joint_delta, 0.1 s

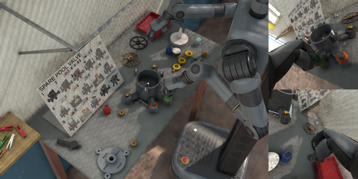R joints -1 40 -19 111 47 -58 -15, 499 -235 75, -1 1 -100, 77 64 0, 46, tips 17 16 124, 26 78 124, 6 78 124, -13 40 67. L joints -35 14 -49 126 -51 -74 68, 315 115 97, 6 2 -100, -91 -42 -6, 15, tips 17 -30 123, 25 -63 125, 6 -60 124, -14 -43 56. Torso joints 768. Camera 127 1063 1407, 22 -55 -80, -93 -37 0

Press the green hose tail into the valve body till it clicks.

R499500500500500500500501t500500500i500499500m500500500r500500499 L500498499506501495493486t505462483i498522491m500518491r500500500
